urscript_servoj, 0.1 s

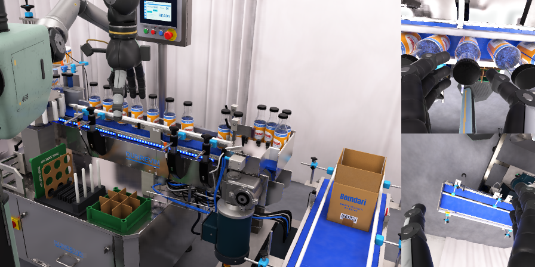R joints -30 146 61 109 -84 48 65, 446 -190 840, 0 0 -100, 0 100 0, 126, tips 0 -75 145, 23 74 147, 0 74 147, -23 74 147. L joints 14 113 -69 68 -44 36 -135, 168 836 538, 0 4 -100, 92 -39 -2, 52, tips 0 36 144, 23 -34 147, 0 -34 146, -23 -34 147. Torso joints 923. Base. Camera 660 -1035 1146, -4 91 -40, 100 6 4
servoj([-0.5174, 2.5547, 1.0677, 1.9048, -1.4640, 0.8383, 1.1399]) # right
rq_move(0) # right
set_thumb([0.000, -0.075, 0.145]) # right
set_index([0.023, 0.074, 0.147]) # right
set_middle([0.000, 0.074, 0.147]) # right
set_ring([-0.023, 0.074, 0.147]) # right
servoj([0.2483, 1.9660, -1.1969, 1.1923, -0.7697, 0.6346, -2.3529]) # left
rq_move(149) # left
set_thumb([0.000, 0.036, 0.144]) # left
set_index([0.023, -0.034, 0.147]) # left
set_middle([0.000, -0.034, 0.146]) # left
set_ring([-0.023, -0.034, 0.147]) # left
set_torso([0.923])
set_base([0.000, 0.000, 0.0000])

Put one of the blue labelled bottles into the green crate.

servoj([-0.5176, 2.5556, 1.0679, 1.9043, -1.4639, 0.8385, 1.1402]) # right
servoj([0.2477, 1.9660, -1.1966, 1.1915, -0.7702, 0.6348, -2.3534]) # left
rq_move(158) # left
set_thumb([0.000, 0.033, 0.144]) # left
set_index([0.023, -0.031, 0.147]) # left
set_middle([0.000, -0.031, 0.146]) # left
set_ring([-0.023, -0.030, 0.147]) # left
set_base([0.000, 0.000, -0.0004])
